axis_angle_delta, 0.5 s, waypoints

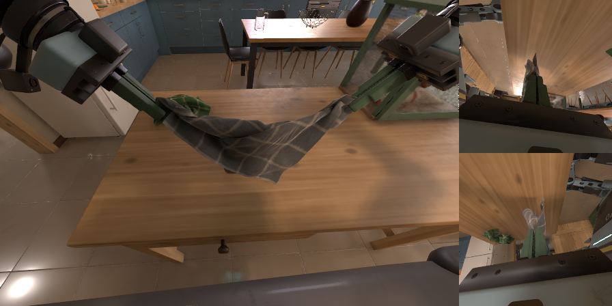R 452 -256 1040, 0 58 -81, -100 0 0, 2. L 458 97 1041, -1 -57 -82, 100 -1 -1, 2. Base. Head -5 50. Camera 224 -7 1193, 64 -6 -77, -9 -100 0

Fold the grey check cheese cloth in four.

right position: 3.6 0.0 -3.9; gripper: 0.2
left position: 3.4 0.1 -4.0; rotation: 0.28 -0.90 -0.33 0.1; gripper: 0.0
base: 0.0 0.0 0.0
head: 0.1 -0.2
